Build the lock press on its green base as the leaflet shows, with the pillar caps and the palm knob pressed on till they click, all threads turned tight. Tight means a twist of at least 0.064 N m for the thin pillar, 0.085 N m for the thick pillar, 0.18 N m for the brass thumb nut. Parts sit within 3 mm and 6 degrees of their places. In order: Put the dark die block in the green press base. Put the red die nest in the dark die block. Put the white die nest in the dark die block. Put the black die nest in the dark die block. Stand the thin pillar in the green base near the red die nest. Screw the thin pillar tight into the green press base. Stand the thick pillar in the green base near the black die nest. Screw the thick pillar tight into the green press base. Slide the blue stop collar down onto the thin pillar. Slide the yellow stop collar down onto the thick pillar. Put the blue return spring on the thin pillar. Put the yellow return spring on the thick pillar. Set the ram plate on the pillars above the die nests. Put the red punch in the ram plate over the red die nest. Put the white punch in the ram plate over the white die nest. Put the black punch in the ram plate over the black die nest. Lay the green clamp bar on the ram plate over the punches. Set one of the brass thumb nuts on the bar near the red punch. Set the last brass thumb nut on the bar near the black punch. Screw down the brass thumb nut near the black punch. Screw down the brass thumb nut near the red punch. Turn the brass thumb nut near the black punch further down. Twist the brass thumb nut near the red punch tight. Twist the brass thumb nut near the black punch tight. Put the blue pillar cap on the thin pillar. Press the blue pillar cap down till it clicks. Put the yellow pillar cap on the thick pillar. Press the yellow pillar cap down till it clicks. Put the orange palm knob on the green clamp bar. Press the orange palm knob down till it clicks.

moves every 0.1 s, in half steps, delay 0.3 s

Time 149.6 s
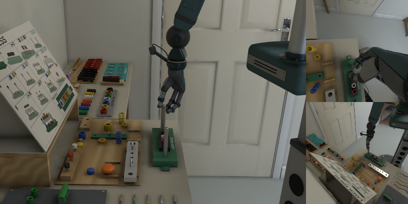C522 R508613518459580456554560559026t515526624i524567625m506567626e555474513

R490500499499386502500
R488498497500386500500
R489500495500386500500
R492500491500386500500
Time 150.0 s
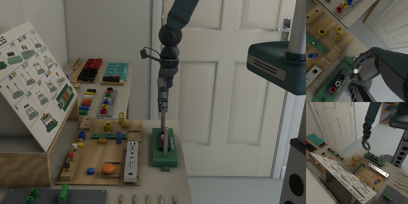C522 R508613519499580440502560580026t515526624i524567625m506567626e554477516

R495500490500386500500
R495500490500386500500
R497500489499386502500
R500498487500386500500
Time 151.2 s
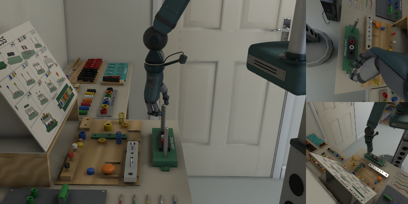C522 R508613517532580551458560432026t515526624i524567625m506567626e549481507

R512498503500386500500
R510498507500386500500
R510500509500386500500
R508500509500396500500
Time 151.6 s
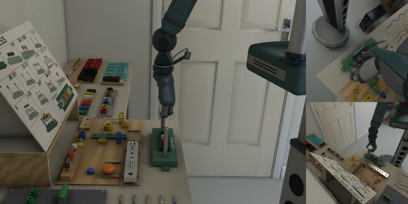C522 R508613517483580558521560423026t515526624i524567625m506567626e551478504

R507500506501414498500
R503500505500442500500
R501500502500474500500
hold
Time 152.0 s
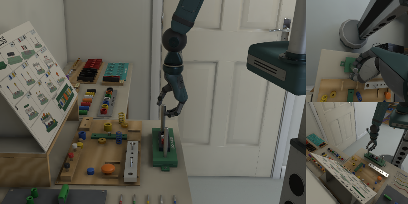C522 R509613517448580530569560460026t515526624i524567625m506567626e553475505

R500500500500500500500
hold
hold
Rt500505500i500496500m500494500
hold
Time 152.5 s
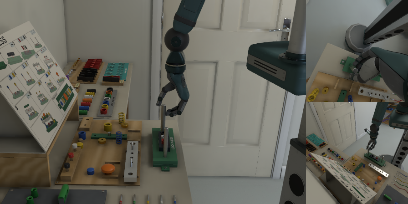C522 R509613517443580520575560474026t515526624i524567625m506567626e554474506

Rt500505500i500496500m500494500
Rt500499500i500495500m500499499
hold
Ri500495500
Rt501506499i500499499m500495499
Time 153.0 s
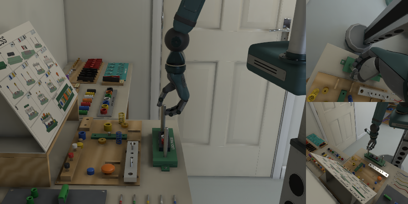C522 R509613517443580520575560474020t515529625i524563625m506565627e554474506

Rt501513497i499496498m500492498
Rt502519494i498493497m499489496
Rt502519494
R498500499500514500500
R497500497500540500500
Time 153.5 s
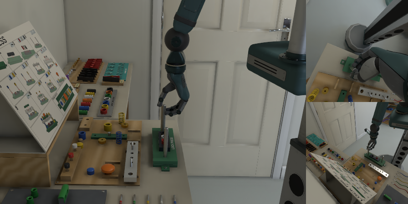C522 R509613517443580520575560474017t515530624i524560625m507564626e554474506

R496500493499570502500
R492500491501596502500t502517495
R490500493499608502500
R489500495499612502500
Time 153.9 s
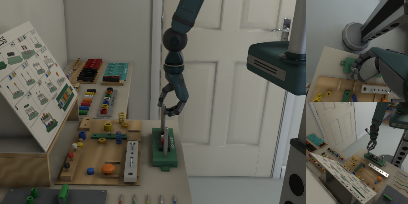C522 R509613517449580530569559459016t515531624i523560625m506564626e554475506

R488500497499614502500
R487500500499614502500
R487500502499614502500
R488500505499614502500
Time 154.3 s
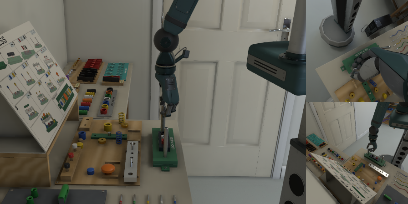C522 R508613517485580558521560423016t515531624i523560625m505564626e552477504

R490500507500614500500
R491500508500614500500t500517494i499492497
R493500510500614500500
R495500511499614502500
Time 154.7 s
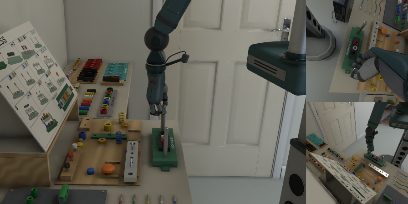C522 R508613517528580554464560429016t515531624i524561625m505563626e549480506

R499500512500614500500t500511497i499495499m501494498
R500500513500614500500
R503500511500614500500
R505500510500612500500
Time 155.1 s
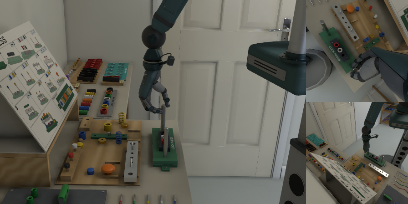C522 R507613518559580510421560487015t515531624i524560625m505562625e549482510

R508500509500614500500t500514496i498495498m500493497
R508500507500614500500t500513496
R511500505499614498500t501515495
R512500503499614498500t502513496i499496498
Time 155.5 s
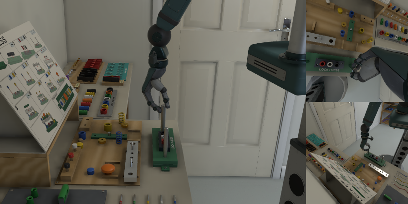C522 R507613518550580468432560543016t515530624i524560625m506563625e551481514

R513500500500614500500t502515495i499494498m500492497
R511500497500614500500t503517495m500491497
R510500495498612499500i498493498
R510500493499612498500
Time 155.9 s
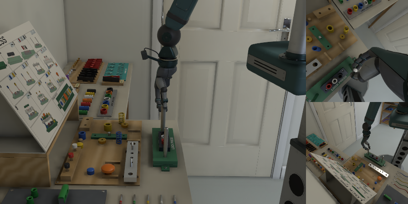C522 R508613518504580440495560580016t514530624i524560625m506563625e553478516

R509500492498614499500t501517494m500490496
R507502490500614500500
R505500489500604500500
R501500490500586500500
